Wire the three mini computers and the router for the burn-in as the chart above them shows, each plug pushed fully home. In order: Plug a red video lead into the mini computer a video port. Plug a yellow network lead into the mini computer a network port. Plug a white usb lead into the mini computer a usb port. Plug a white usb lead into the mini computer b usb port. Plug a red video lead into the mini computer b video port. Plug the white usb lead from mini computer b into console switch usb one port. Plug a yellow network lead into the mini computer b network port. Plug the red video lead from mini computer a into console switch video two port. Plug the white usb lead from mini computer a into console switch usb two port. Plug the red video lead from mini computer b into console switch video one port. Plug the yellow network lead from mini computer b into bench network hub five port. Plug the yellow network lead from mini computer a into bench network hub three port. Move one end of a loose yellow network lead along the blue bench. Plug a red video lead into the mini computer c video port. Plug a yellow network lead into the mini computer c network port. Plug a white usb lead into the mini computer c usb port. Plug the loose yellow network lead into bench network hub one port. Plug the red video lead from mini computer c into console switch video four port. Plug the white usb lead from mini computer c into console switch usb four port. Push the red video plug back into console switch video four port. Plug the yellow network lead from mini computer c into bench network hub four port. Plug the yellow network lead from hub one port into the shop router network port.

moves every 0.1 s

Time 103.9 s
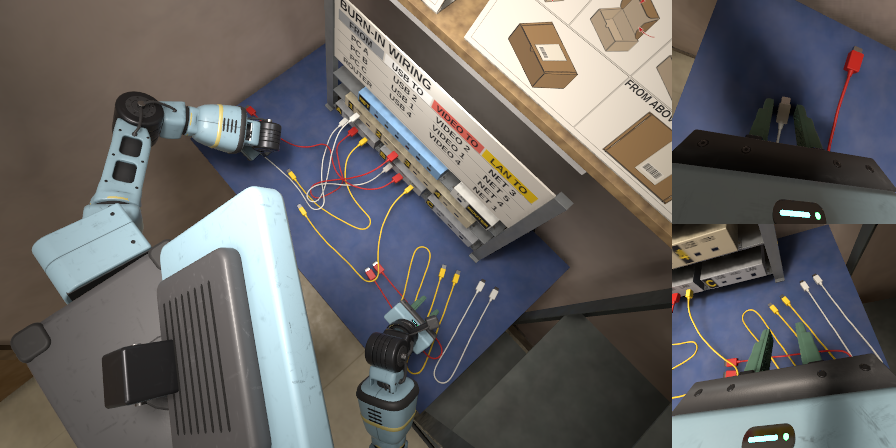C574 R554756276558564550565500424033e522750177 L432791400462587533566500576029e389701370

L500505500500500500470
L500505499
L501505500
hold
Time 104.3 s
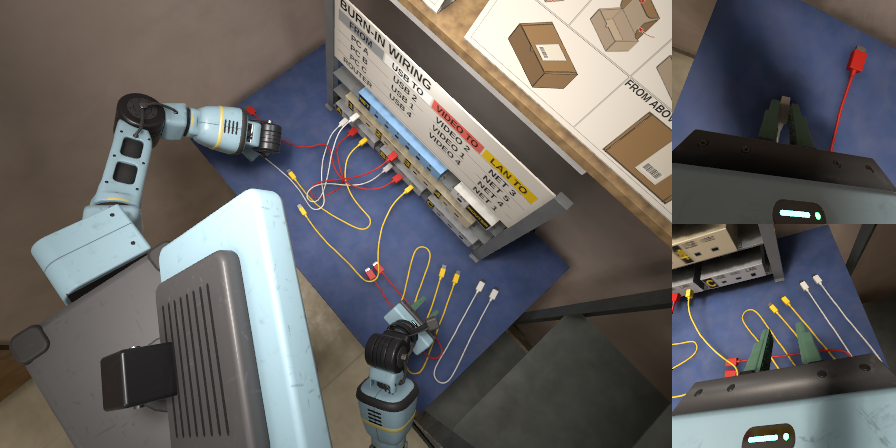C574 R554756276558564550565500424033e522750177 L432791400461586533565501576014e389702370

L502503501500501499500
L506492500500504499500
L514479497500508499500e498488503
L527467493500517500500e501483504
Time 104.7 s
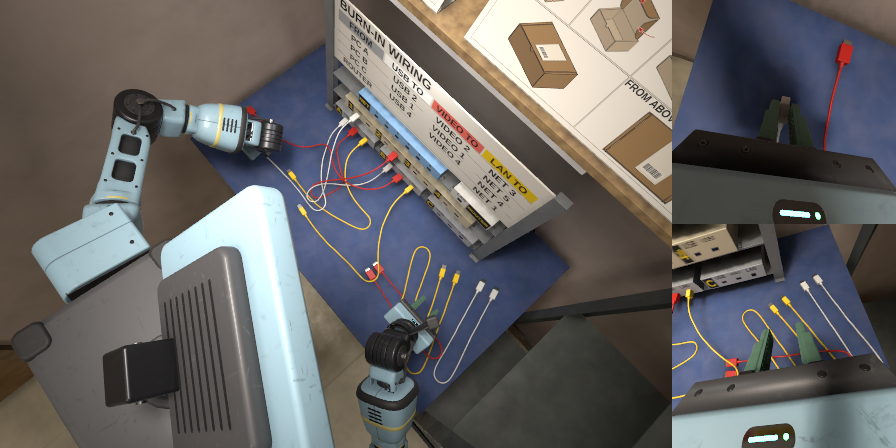C574 R554756276558564550565500424033e522750177 L436785399465587536572500570014e388700371

L540463489500527500500e506484503
L549465486500531500500e511486503
L552468486500532500500e516488503
L554474484500532501500e520491502
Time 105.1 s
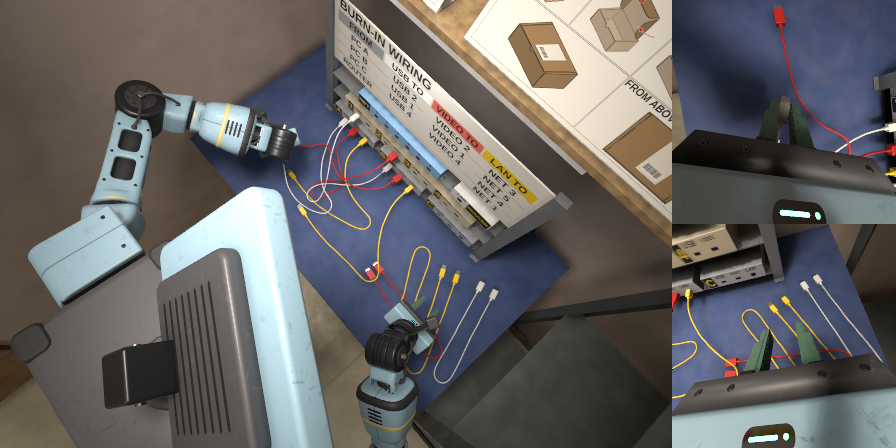C574 R554757276558565550565500424033e522750177 L457771393485587547595500530014e393694372

L556474485500532500500e522491501
L558477483500532500500e524491501
L558480483500532500500e525492500
L559482483500532500500e526492499
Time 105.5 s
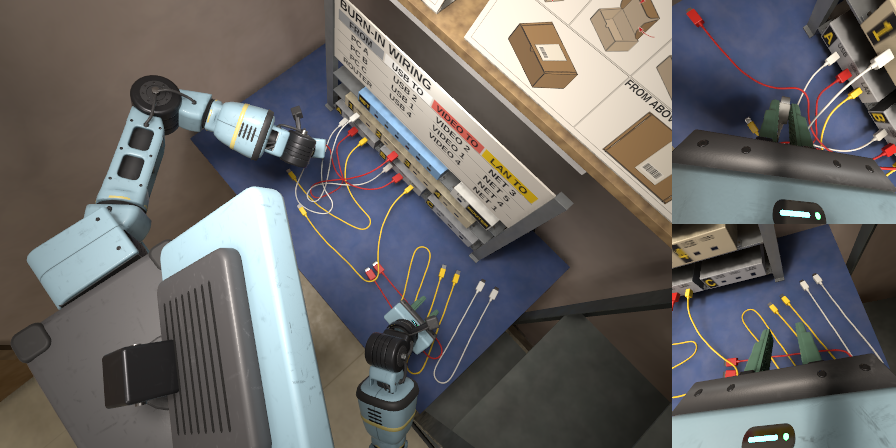C574 R554756276558564550565500424033e522750177 L482761386508587549599501483014e403690372

L560483484500532499500e527492497
L560488483500533500500e528494496
L561489485500532500500e530495494
L561496487500531500500e533499492
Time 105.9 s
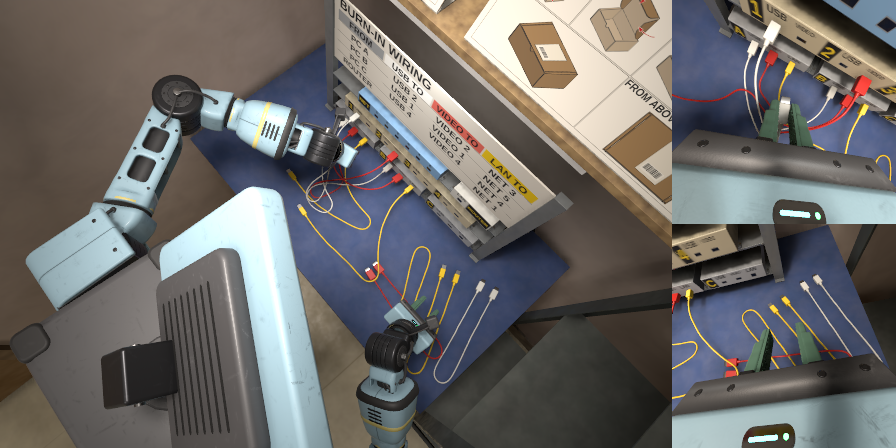C574 R554756276558564550565500424033e522750177 L508756379530587540580501439014e416687370

L559502490500529499500
L546509496500519499500
L529513502
L513511503
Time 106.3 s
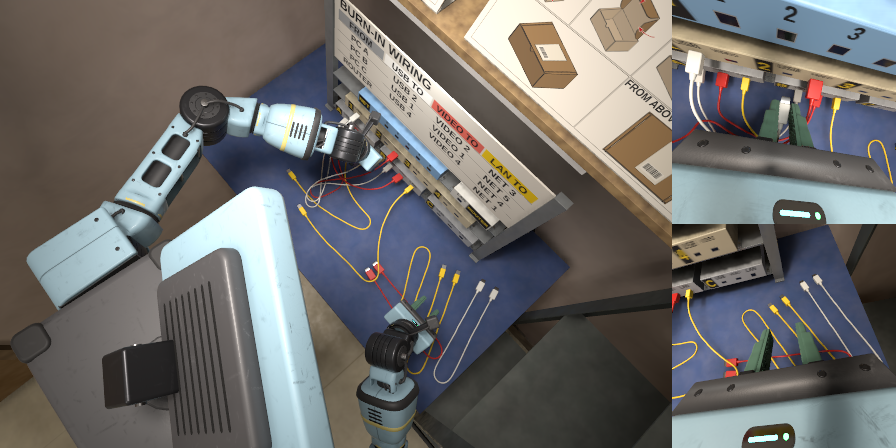C574 R554756276558564550565500424033e522750177 L525760378539587532564500423014e429690366

L503505502500500500500
hold
hold
hold
hold
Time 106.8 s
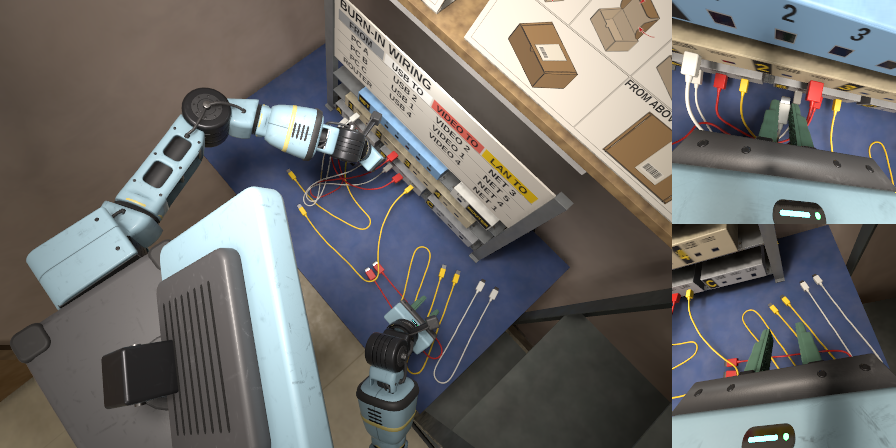C574 R554756276558564550565500424033e522750177 L525760379539586532564500423014e430691366

L503500506
L506500511
L509500512
L509500510
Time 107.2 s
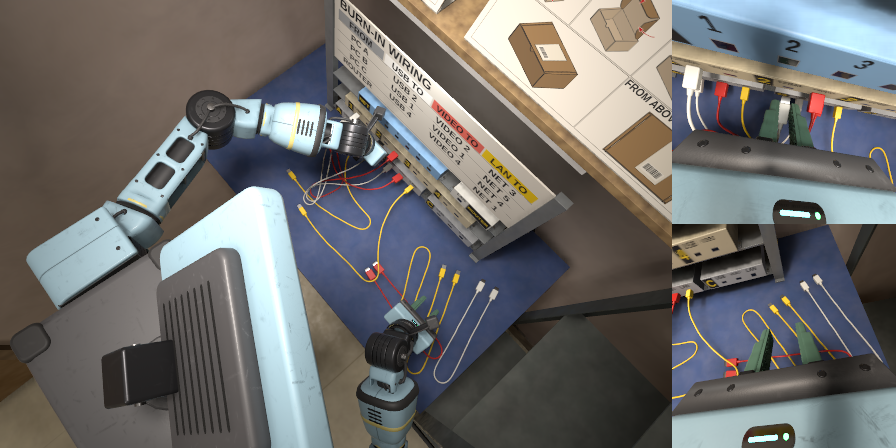C574 R554756276558564550565500424033e522750177 L527760382538587532564500423014e432691365

L507499507
L505500504
L503500503
L503500503
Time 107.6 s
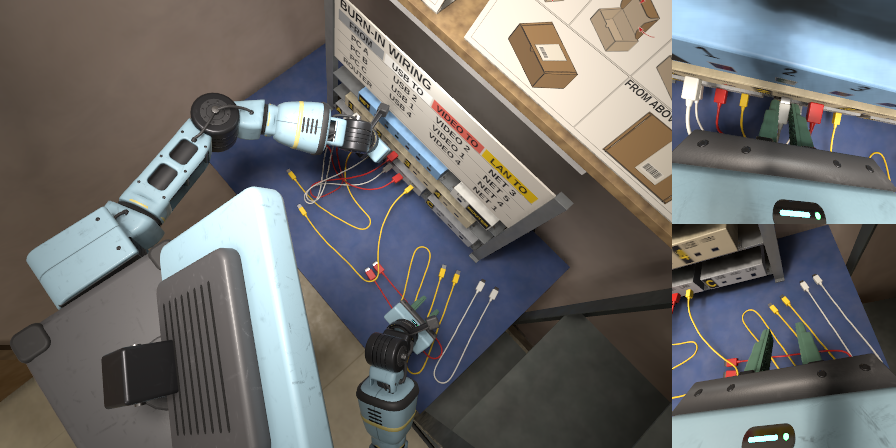C574 R554756276558564550565500424033e522750177 L530760384539587532564500423014e434692363

L504500503
L506501505
L506501506
L507501507
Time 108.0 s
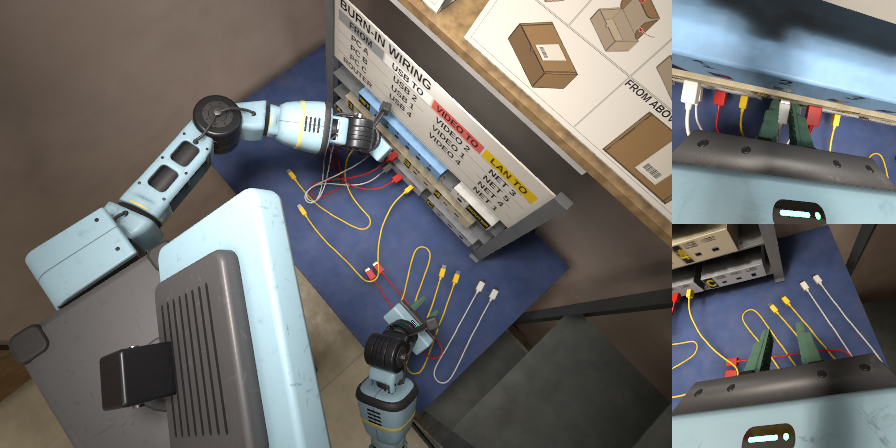C574 R554756276558564550565500424033e522750177 L531760385538587531564500423014e436692362

L508501508
L509501509
hold
hold
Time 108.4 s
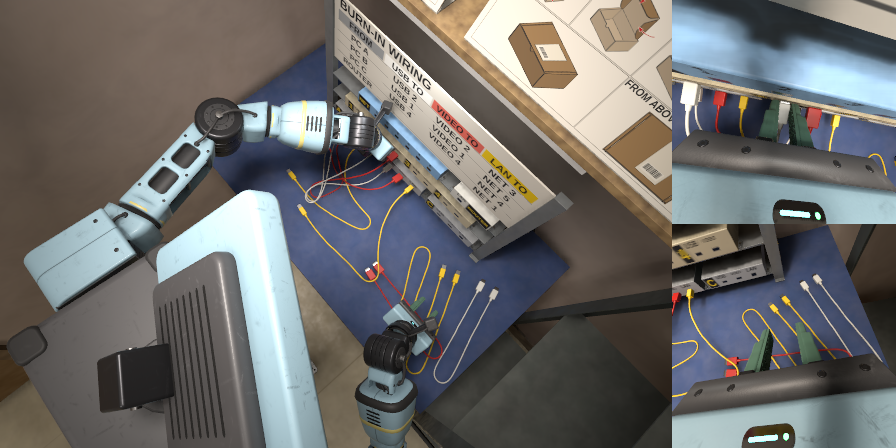C574 R554756275558564550565500424033e522750177 L531760385537588531564500423014e437693362

hold
L510501510
L511501511
hold
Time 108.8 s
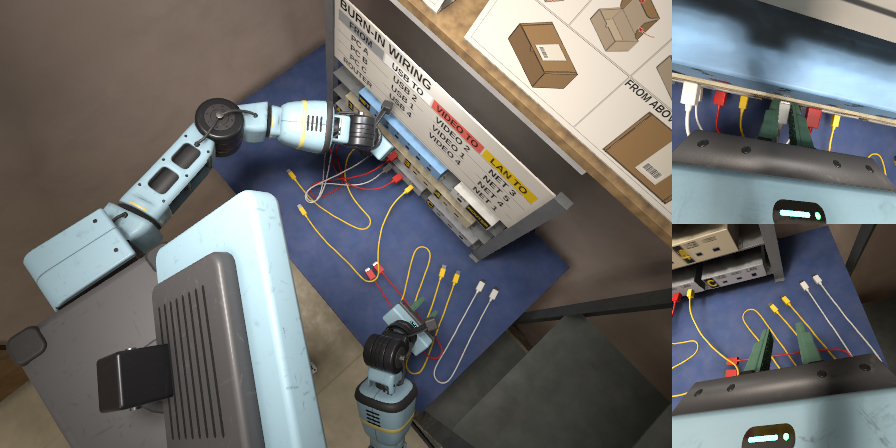C574 R554756275558564550565500424033e522750177 L531760385537588531564500423014e437693361

hold
L506501506e499497501
L501501502502500498510e495495503
L500501501501500498508
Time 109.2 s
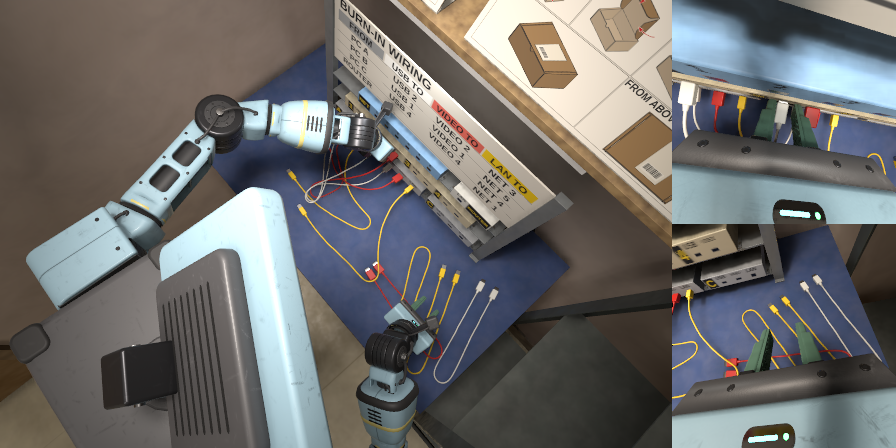C574 R554756276558564550565500424033e522750177 L532760385538587531564500423022e437691362

L499501503501500499500
hold
hold
L497501500
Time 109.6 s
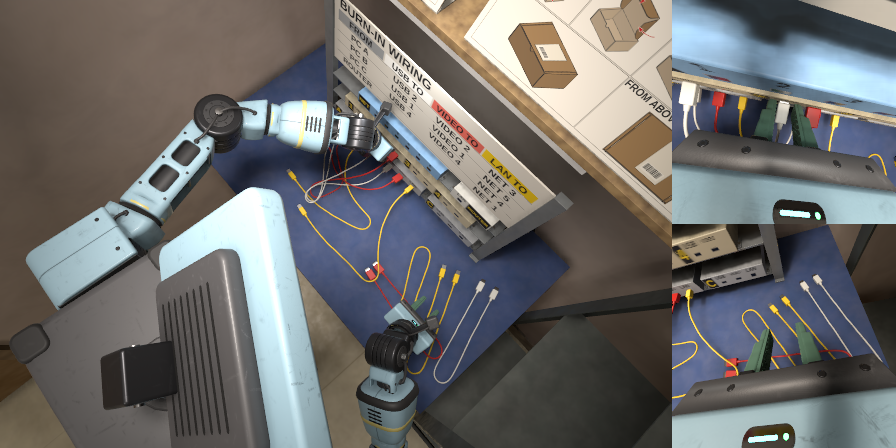C574 R554756276558564550565500424033e522750177 L531760385538587532564500423022e436691362

L495501498500500500477
hold
hold
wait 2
L499500500
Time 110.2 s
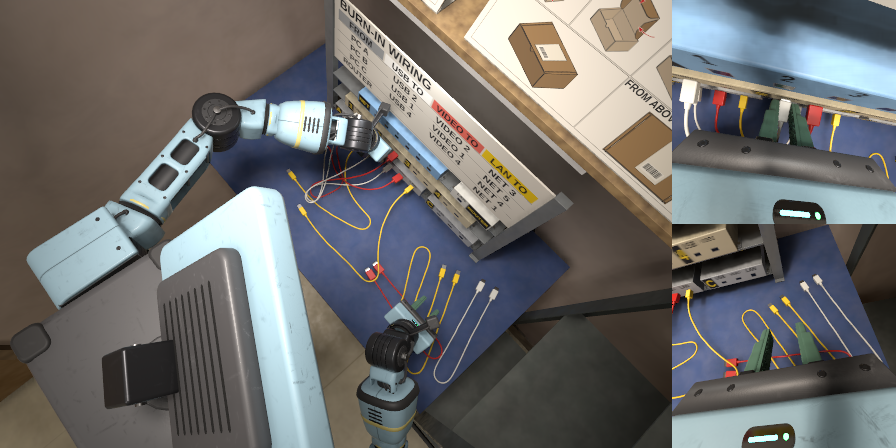C574 R555756276558564550565500424033e522750177 L531760385539587532564500423014e435691363

L501500502
L503500503
L505500505
L506500506
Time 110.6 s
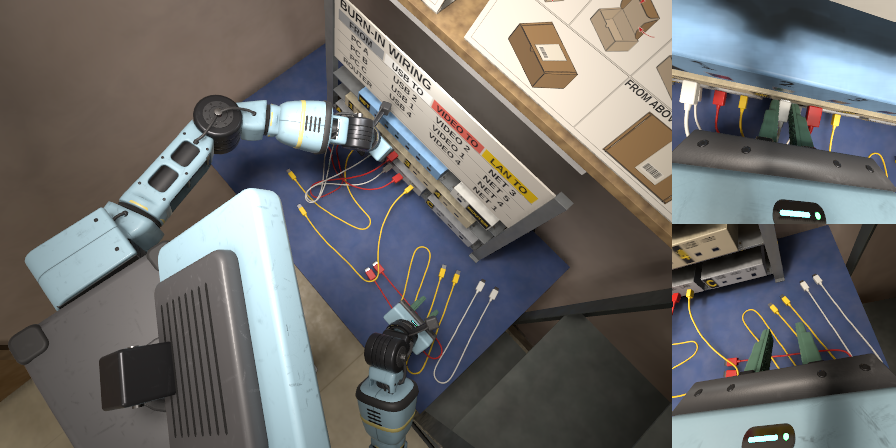C574 R554756276558564550565500424033e522750177 L531760385538587531564500423014e436692362

L506500506
L506500506
hold
hold
